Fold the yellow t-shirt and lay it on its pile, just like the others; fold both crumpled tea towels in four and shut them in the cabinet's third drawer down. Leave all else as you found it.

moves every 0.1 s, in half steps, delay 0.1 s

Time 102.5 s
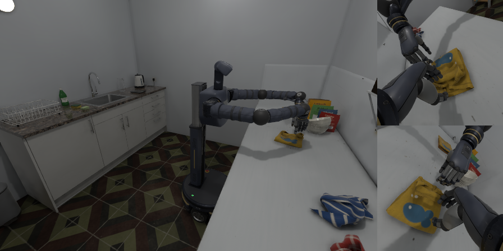C524 R688634519501600500564500577043t515518624i521576625m504577625r487577622l473579609e599588470 L706633552500600500545500589043t515482625i521424625m504424625r488423622l472421609e670594628

R433506498500494500500 L525504459500504500500
R436512511499494502500e460498462 L522506457500504500500
R440514521501494503500e470492473 L519508454
R444518532502494501500e478496481 L517510453499504497500
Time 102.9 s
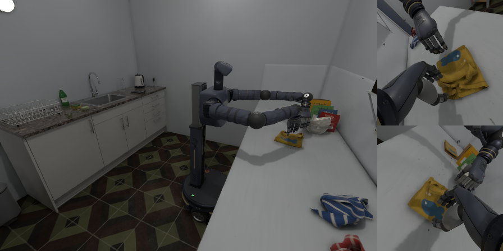C524 R674635519501600500560500580044t515518624i521576625m504576625r487577622l473579609e590587461 L712634542499600500547500588044t515482625i521424625m504424625r488423622l472421609e669592611

R451522535e482508486 L512512455
R478516530500498500500e500504500 L493510453500504500500
R503512523500498500500 L470516454500506500500
R515510520 L463518455501506498500
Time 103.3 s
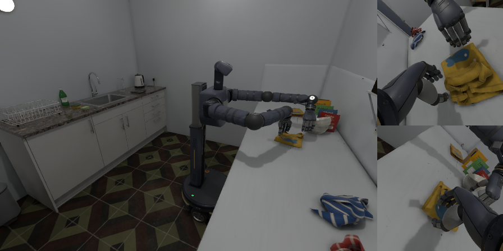C524 R666639526501600500558500581044t515518624i521576625m504576625r487577622l473579609e589588461 L711637532499600500550500586044t515482625i521424625m504424625r488423622l472421609e665593598

R518510519499498502500 L464516458501506498500
R516512518 L461518454500506500500
R515512516 L460518451499506502500e489504480
R515512516501498498500 L460516451500506500500e488502477
